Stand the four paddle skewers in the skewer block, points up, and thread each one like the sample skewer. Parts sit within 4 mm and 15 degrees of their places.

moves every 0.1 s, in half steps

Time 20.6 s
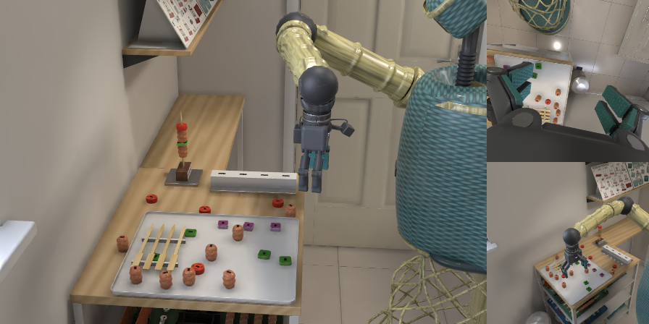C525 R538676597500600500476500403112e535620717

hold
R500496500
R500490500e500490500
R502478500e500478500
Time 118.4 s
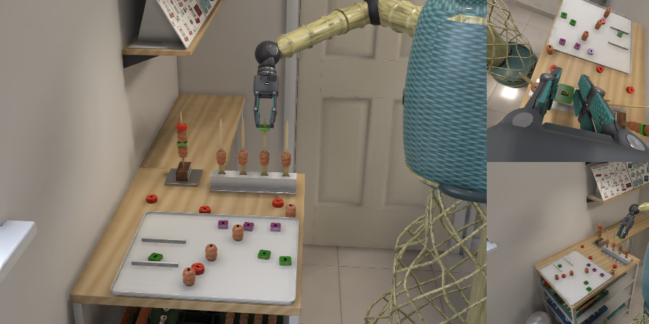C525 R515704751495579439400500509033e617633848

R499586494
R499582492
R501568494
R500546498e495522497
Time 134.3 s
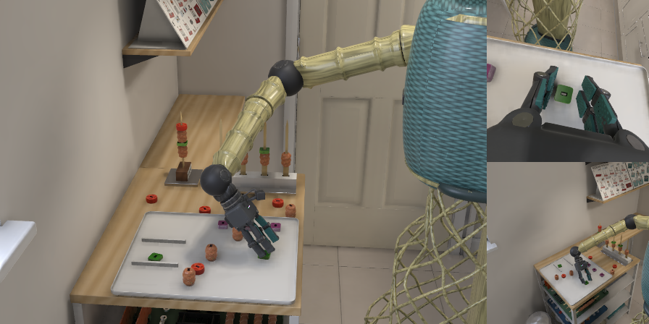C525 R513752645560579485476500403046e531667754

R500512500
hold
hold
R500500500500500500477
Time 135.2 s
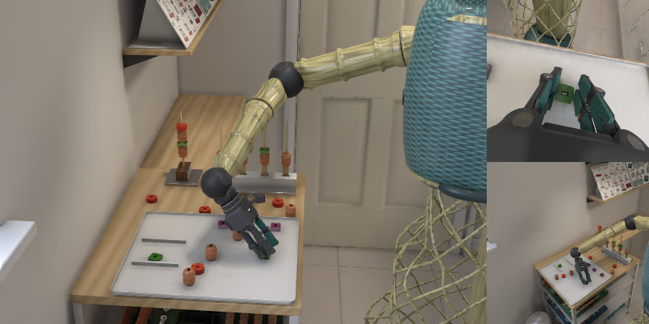C525 R513754645560579485476500403033e532668753

R498474511500504500500
R492448526502508500500
R484432549500518500500
R479430568500530500500e522466596
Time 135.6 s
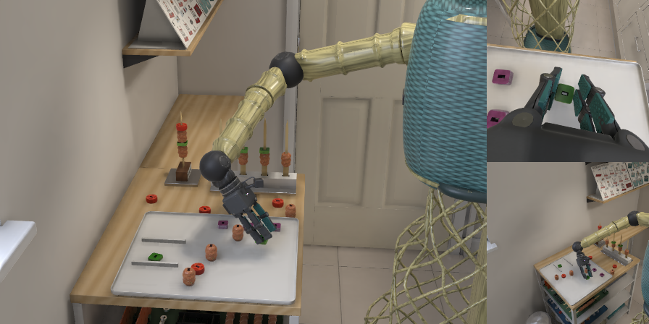C525 R511743652557579480466500406033e532662762

R475430579500536498500e532468606
R475434581500536498500e538468603
R475436579500534498500
R473436580498534498500
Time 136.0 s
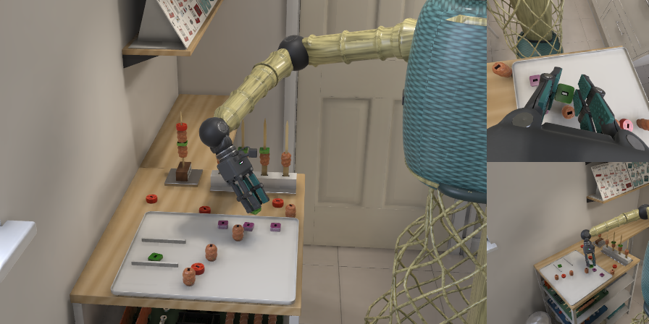C525 R505728669550579465443500418033e540655784

R471436582498534500500
R474440584500536500500
R474440584500536498500
R474442584500534498500
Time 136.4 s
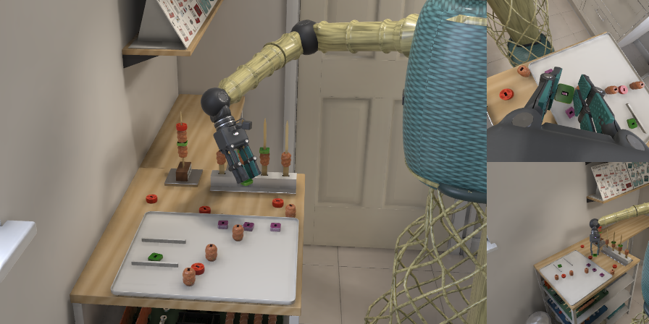C525 R499715688539579452423500436033e551647803

R472442584500534500500
R472442584500534500500
R472444586500536500500
R472446588500536500500
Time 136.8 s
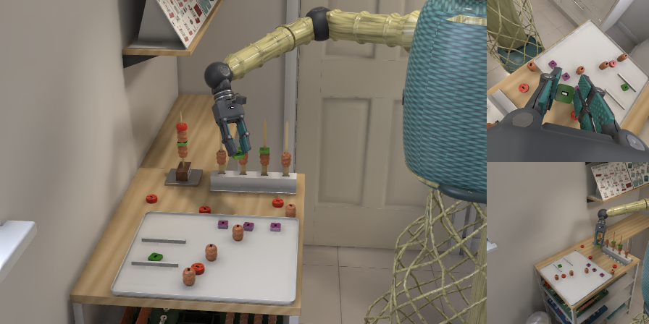C525 R493703707525579444409500459033e563639818

R472450588500536498500
R470452588500536498500
R469456593500536500500
R469460593500536500500
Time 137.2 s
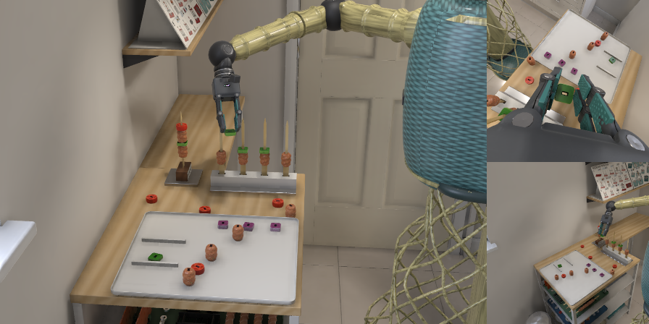C525 R486693726509579439401500485033e576633829

R471468592500534500500
R472476586500532500500
R477486567500526502500
R485496543500516502500
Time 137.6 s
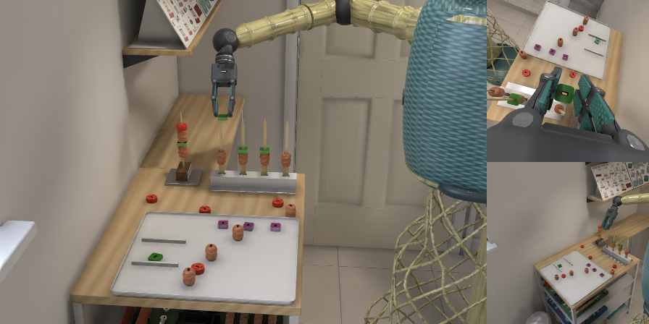C525 R481689743496578438400500507033e587629836

R493500519502508500500
R497500505
hold
hold
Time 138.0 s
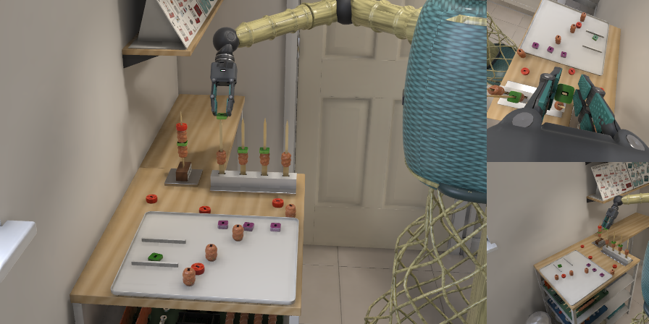C525 R480689745494579439400500509033e588629837

hold
hold
R495502519
R492504536498500500500e509512505
R494510534e507516503
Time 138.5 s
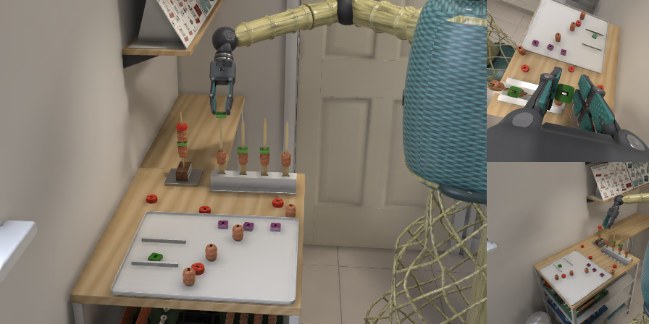C525 R479690750495578438400500509033e589630837

R495518519
R497520507
R500528498
R500532498
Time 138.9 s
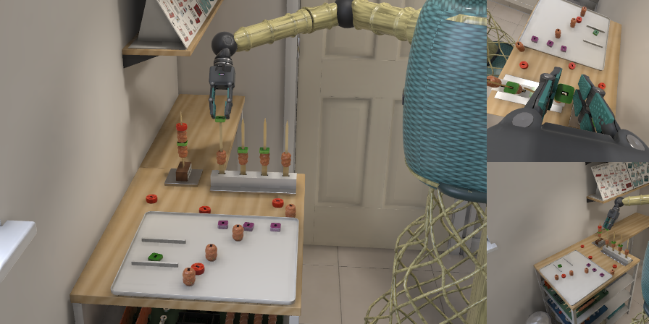C525 R479695751495578438400500509033e589632837

R500544500
R500562502
R501578504
R501582504
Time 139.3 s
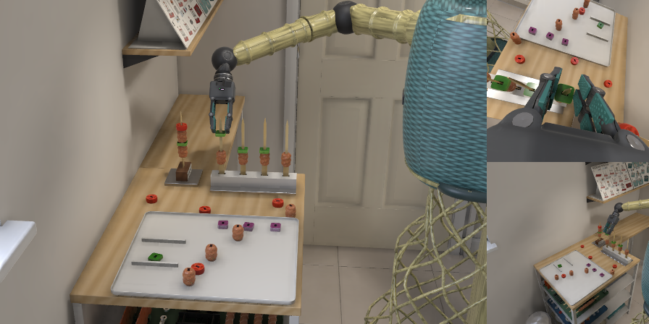C525 R479709752495578438400500509033e589638836

R503580504
R501564504
R500542502
R500520498
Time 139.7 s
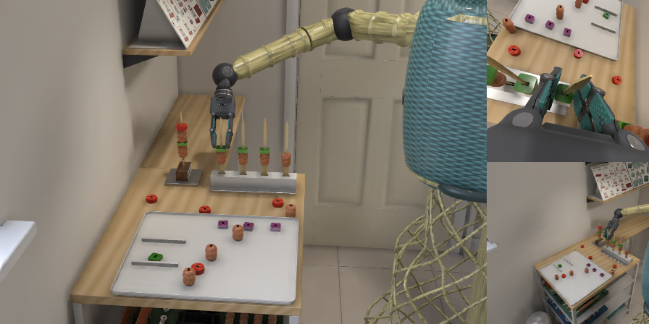C525 R479721753495578438400500509033e588643835

hold
hold
hold
R500500500500500500514
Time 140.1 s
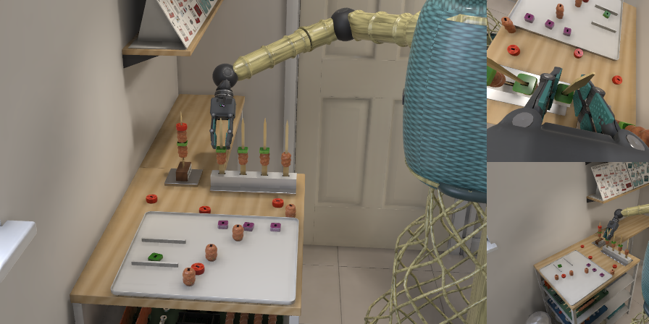C525 R479721753494579438400500509033e588644835

R500500500500500500513
hold
hold
hold
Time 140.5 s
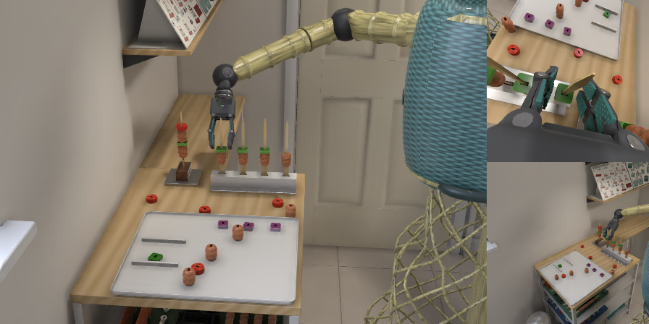C525 R479722753494578438400500509046e588644835

hold
hold
hold
hold
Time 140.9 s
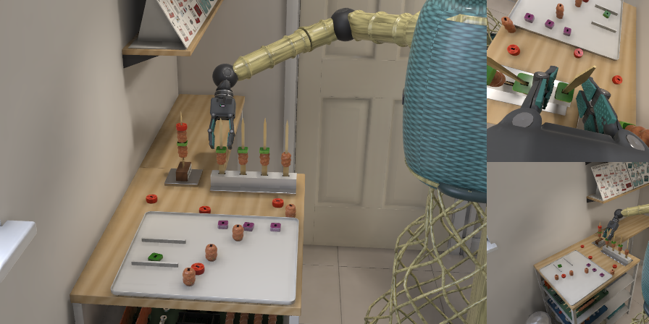C525 R479722753494578438400500509046e588644835

R500468498
R500434498
R499406496
R498396488
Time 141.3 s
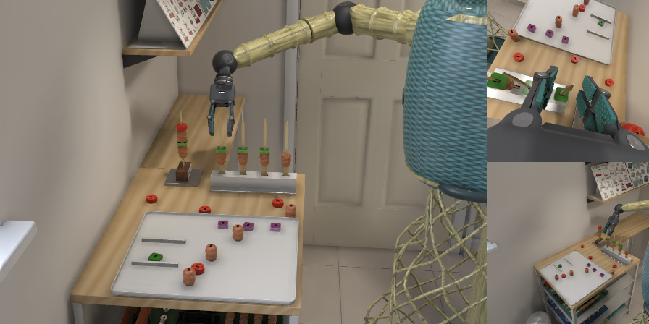C525 R479707752494578438400499509046e589638836

R488406464e487468496
R477432435500504498500
R465474413500506498500
R459508402500508500500
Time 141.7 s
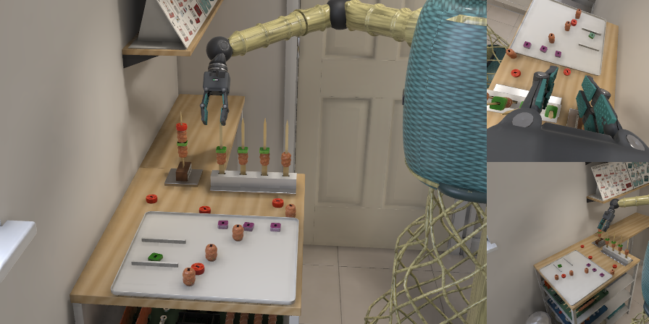C525 R473696738493579439401500512046e582633833

R461532399500510500500
R459542403500508500500
R456546406500508502500
R452546407500508502500
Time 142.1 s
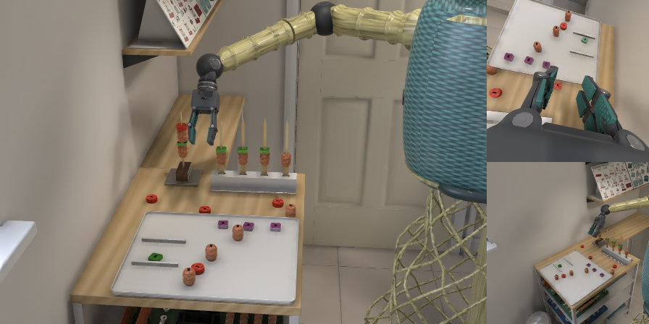C525 R464704717489579439402500518046e567635822

R450546409500508502500
R450546409500508500500
R448546411500510500500
R446546412500510502500
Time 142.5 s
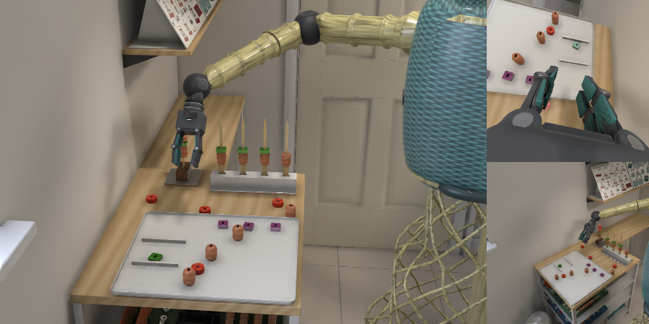C525 R453714698486579440403501524046e553640807

R444544412500508502500
R442544412500508502500
R442546412500510502500
R443546414500510502500
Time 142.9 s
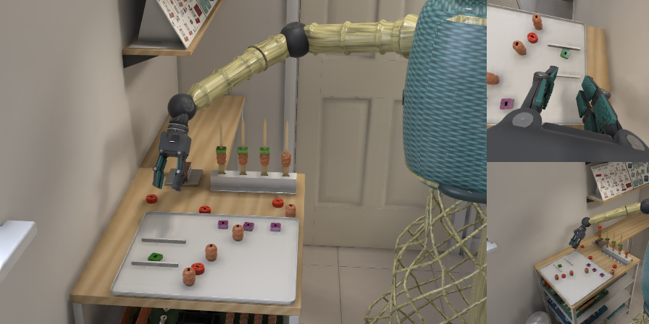C525 R441723679483579441404501529046e541645789

R441544415500508502500
R441546415500508502500
R441546415500510502500
R441544415500510502500
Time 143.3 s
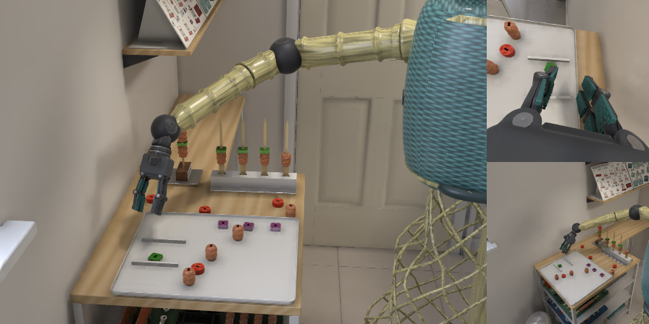C525 R428733660480579442406501534046e532652767

R443544416500510502500
R446540424500508502500
R458532442502506502500
R471520462503506504500
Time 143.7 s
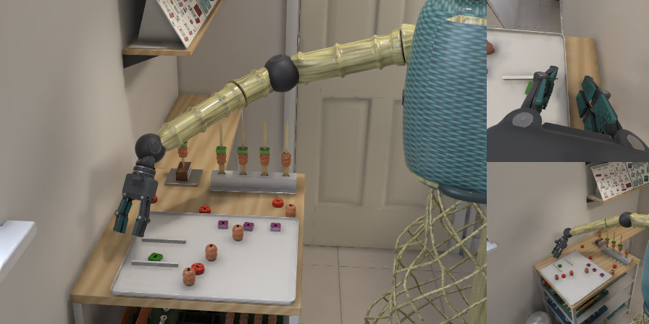C525 R418740646477579443408501539046e527659744

R487512482
R495506497500502502500
hold
hold
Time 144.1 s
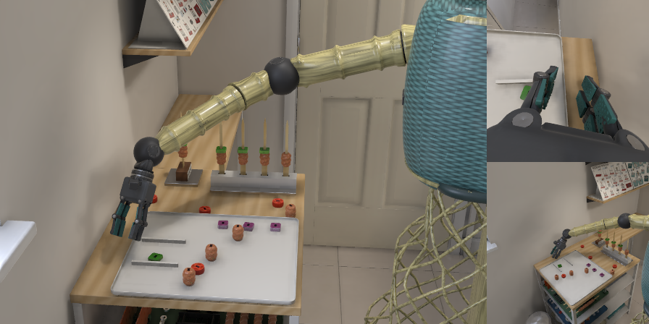C525 R417741644476579444408500540046e527660740

B499500500
B490500500
B476500500
B464500500
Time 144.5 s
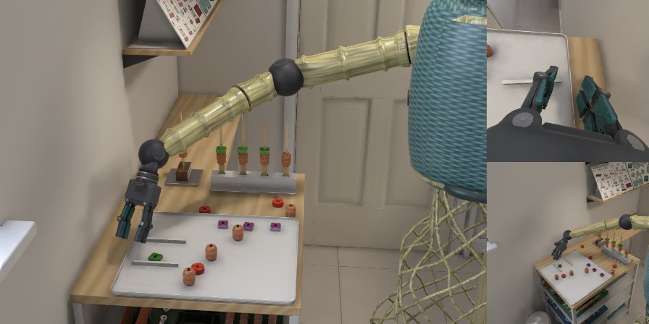C525 R422742643476579443408501540046e531660739

B460500500
B465500499
B479500499
hold
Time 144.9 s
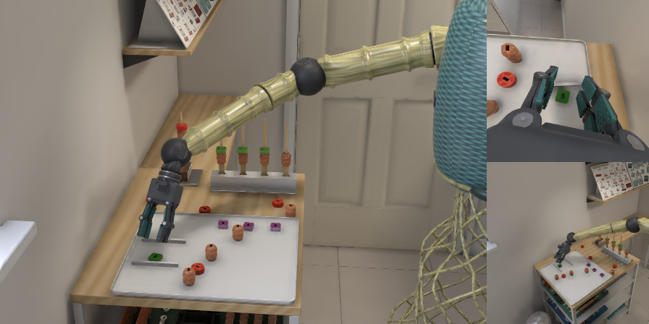C525 R436740640475579444408499540046e545660736

hold
hold
hold
hold
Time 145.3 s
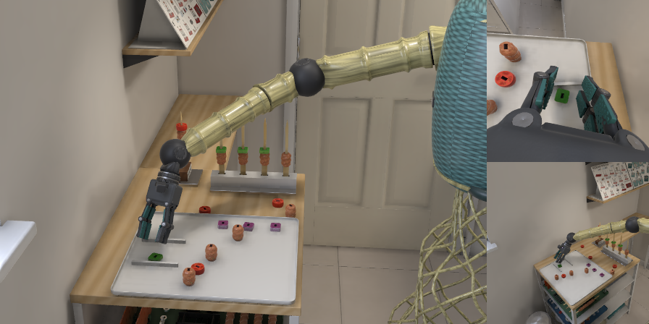C525 R436740640475579444408500540046e545660736

hold
hold
hold
hold
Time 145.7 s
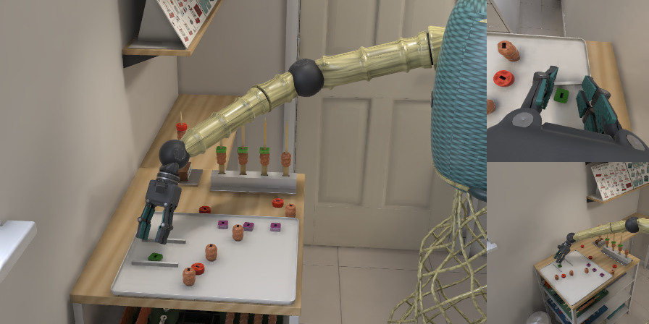C525 R435741640475579444408500540046e545660736

R502504500
R500532500
R500556500
R502558498
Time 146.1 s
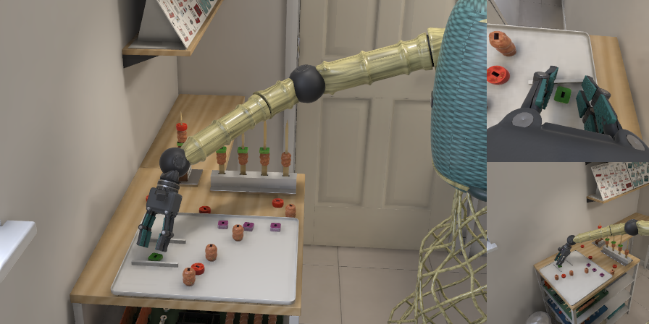C525 R435749640476579444408500540046e546664733

R502544498
R500524500
hold
hold
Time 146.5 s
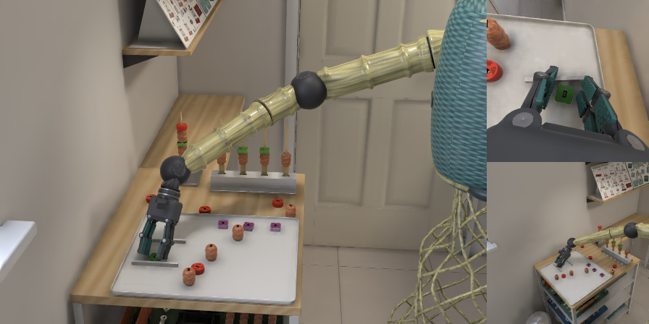C525 R435754640475579444408500540046e547668730

R500498500500500500477
R500500500
hold
hold
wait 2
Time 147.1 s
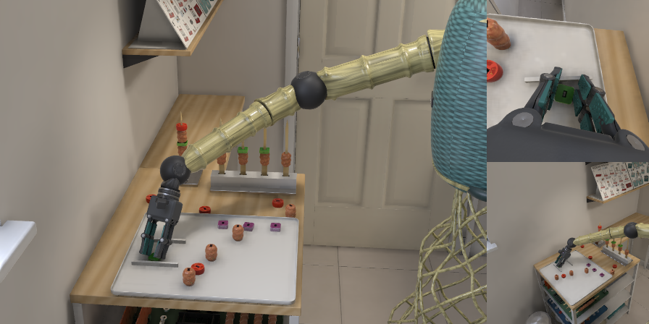C525 R435753640476579444408500540033e547668730

R510474510500502500500
R522448525500506500500
R537434549500514500500
R553436564500522500500
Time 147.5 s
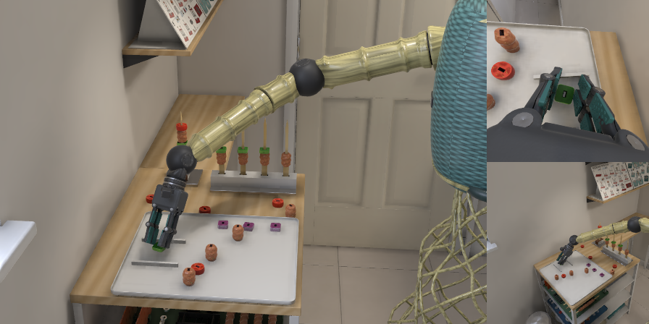C525 R439745645472579445411499545033e546659745

R561440573500526498500
R563444574500526498500
R563444574500524498500
R565444574500524498500
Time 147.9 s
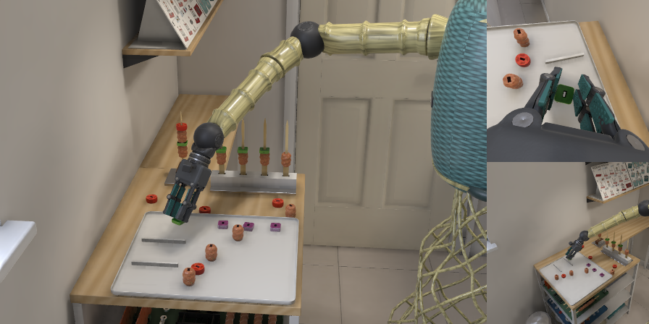C525 R452732661461578452421499562033e549636768

R566446576499526496500
R564448576499526496500
R564448576500526498500
R563448574502526500500
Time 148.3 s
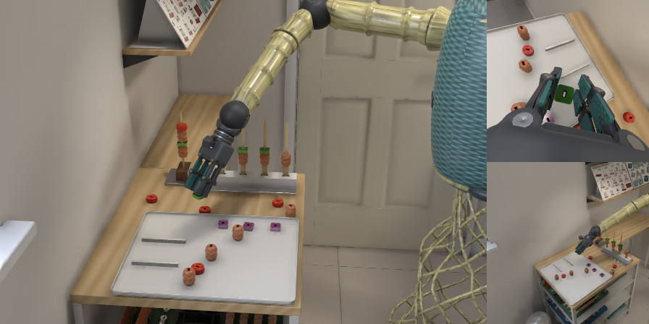C525 R466721677453578460435500576033e557619785

R563448574502526500500e559482585
R566450576500526498500
R564450576500526498500
R564450576500526500500
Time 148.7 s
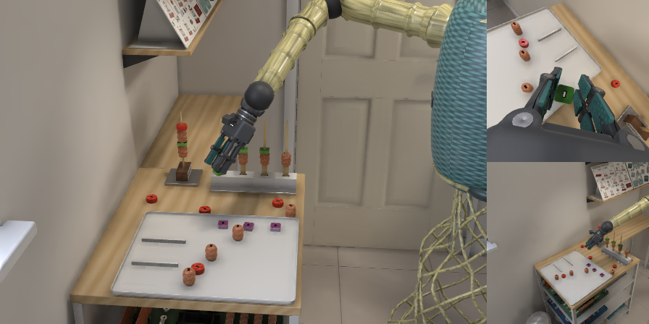C525 R480710694446579470451500587033e571615803

R566452576500528500500
R566454578500528498500
R566456580502526498500e574486563
R566458580502526500500
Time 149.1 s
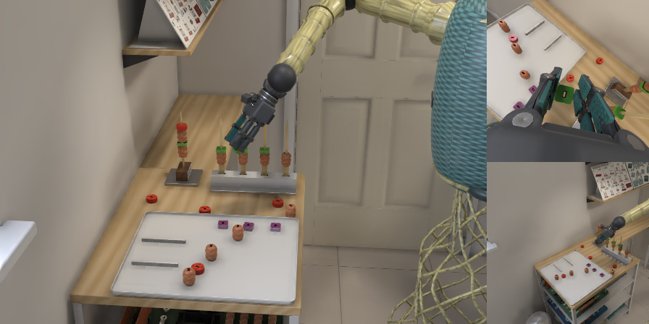C525 R494700710441579480469500595033e586612817

R566462580500528500500
R566464580500528498500
R569468582502528498500
R571472581502528500500
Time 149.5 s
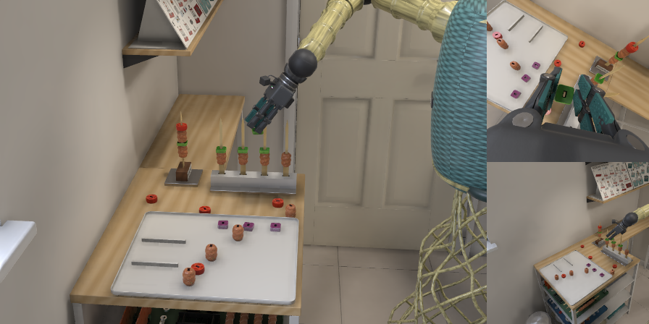C525 R508692728439579492488500599033e604609829

R568478580500528500500
R564484576500526498500e582508539
R549492561502520498500
R533498539502512500500
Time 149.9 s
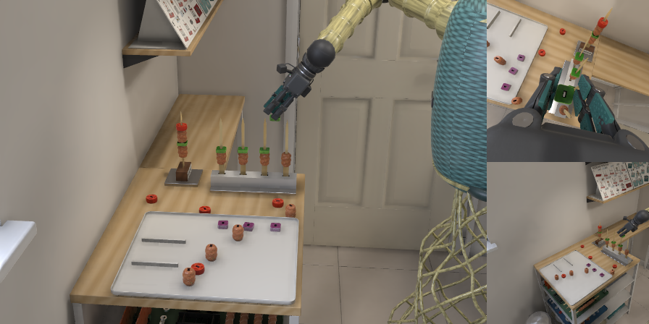C525 R522688744438579503506501600033e621610838

R515502518502506500500
R505500505
hold
R500500500
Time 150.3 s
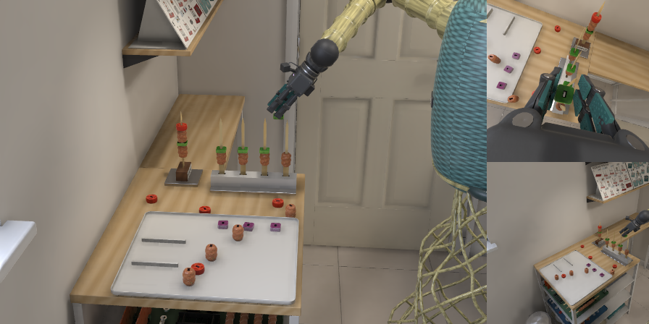C525 R524688746439579505508500600033e623611839

R504500501
R519500505
R536502510
R536508510
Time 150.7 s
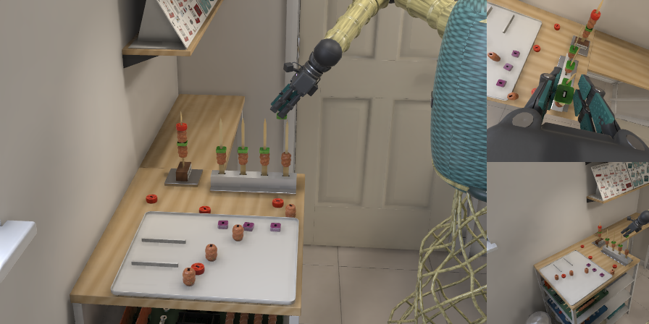C525 R528689747439579505508500600033e627611841

R526514508500502500500
R511522502
R502528498
R500534498
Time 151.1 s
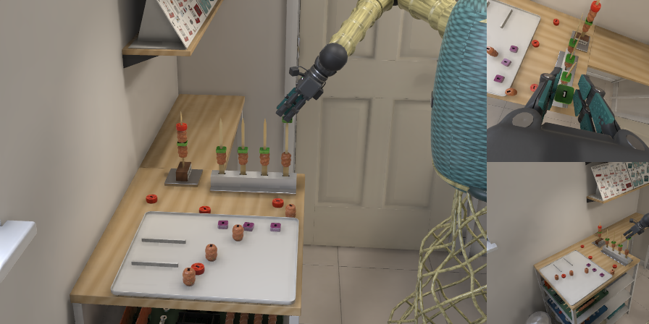C525 R531693748439579506509500600033e629614842

R500544500
R500562502
R500576502
R500584502e488544500
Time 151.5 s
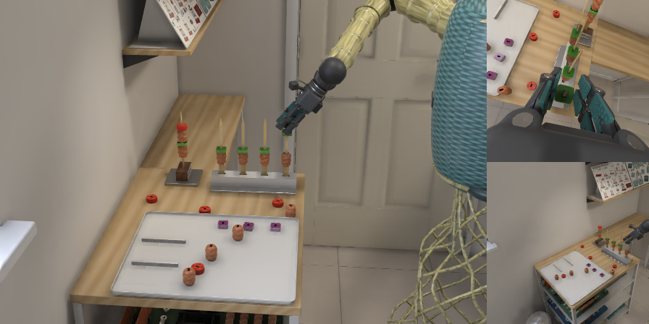C525 R531706749439579506509500600033e626619841

R500580502e487546498
R503564504
R502544502
R502522500
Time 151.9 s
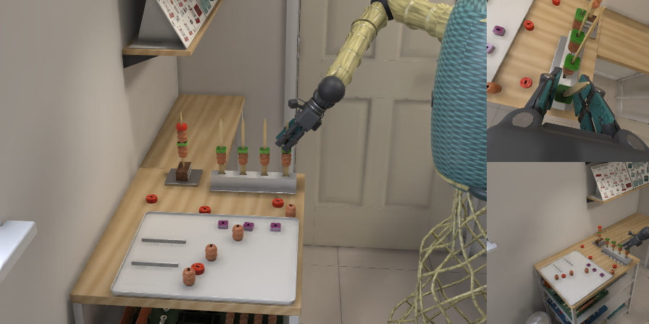C525 R531720750439579506509500600033e624627840

R500506498
hold
hold
R500500500500500500514
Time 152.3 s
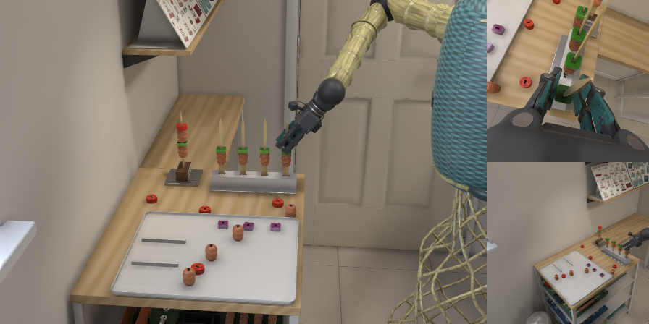C525 R531721750439579506509500600033e624627840

R500500500500500500513
hold
hold
hold
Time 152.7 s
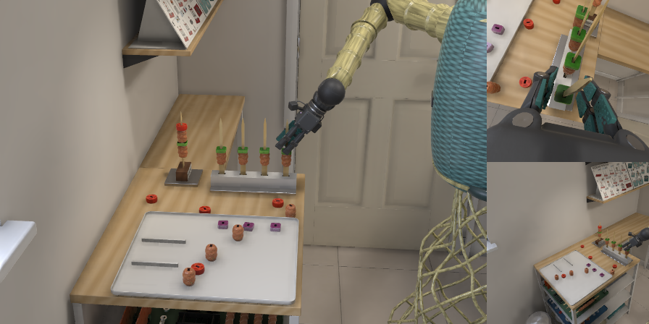C525 R531721750439579506509500600046e624627840

hold
R500470498
R500436500
R502410500
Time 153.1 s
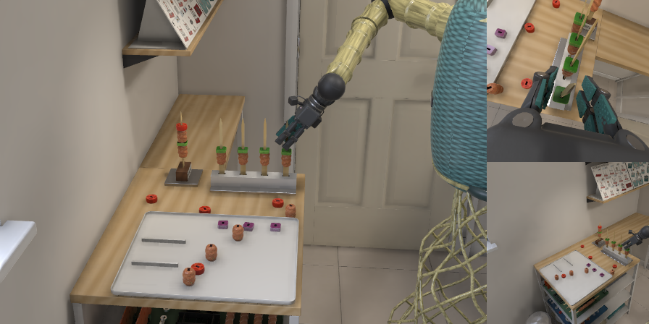C525 R531715750438579506509500600046e625624841

R502398498
R498392498
R494398491500502498500e513454502
R481428463495512497500e459466483
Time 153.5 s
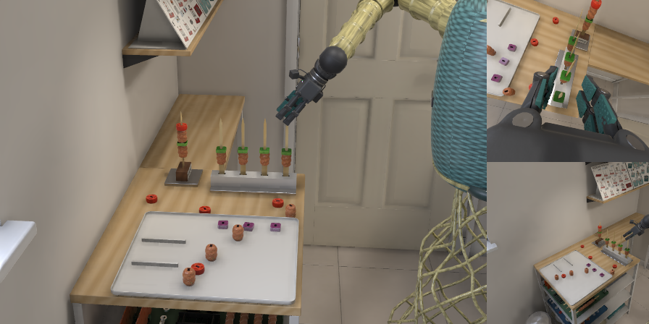C525 R531692749439579506510500600046e630613842

R464462431491524493500e398472461
R450486411490530491500e362478438
R447498404488532492500
R453508403489534494500
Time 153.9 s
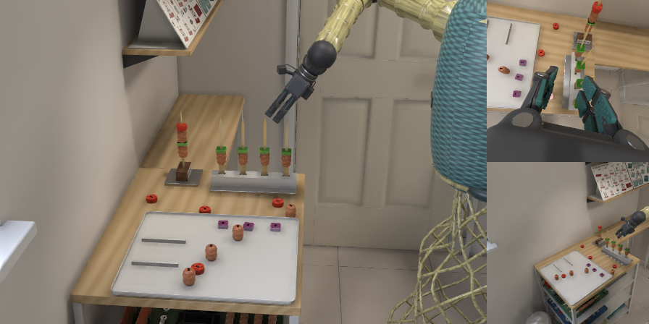C525 R522688732445583511530507595046e605609830

R456514406489534494500
R454524408487534494500
R452530407486534492500e396528416
R454534406488534492500e402536411
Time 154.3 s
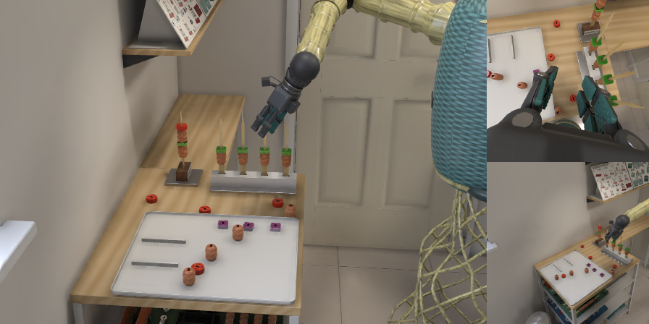C525 R512692712453587517554513583046e579612811

R454534410489534494500
R454536410487532494500
R456538410487532494500
R457540412487534494500
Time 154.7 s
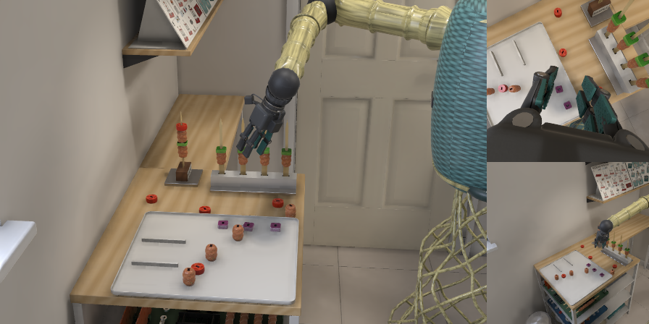C525 R502700693463591520574516565046e562620791

R455540412487534494500
R455542412487532494500e450554411
R457542412487532494500e457556412
R457544412487532494500e463556413
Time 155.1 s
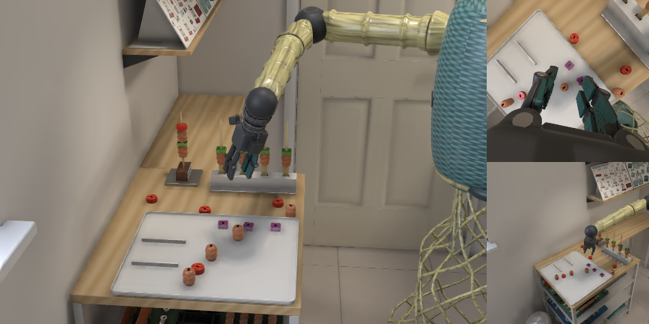C525 R492710674474595519589516543046e551631771

R455542412487532494500
R455544414487532494500
R455544414487532494500
R455544414487532496500
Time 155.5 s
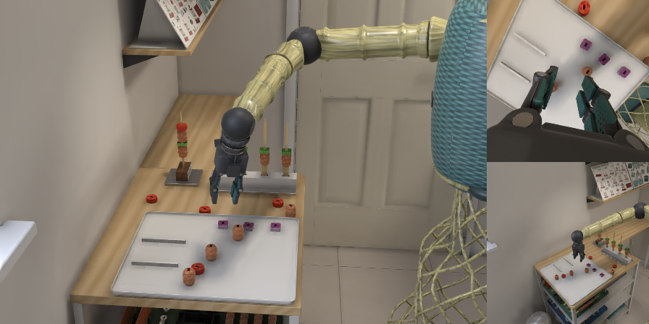C525 R483719655484597516597513518046e544641751

R455544412487532496500
R455544412487532494500
R455544414487534494500
R455546414487534496500
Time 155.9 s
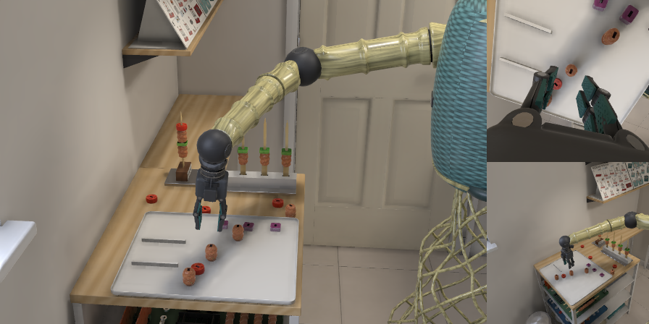C525 R473729635493599510599508492046e542651729

R455546414487532496500
R455542416489530496500
R459538424489528498500
R470530442492522499500
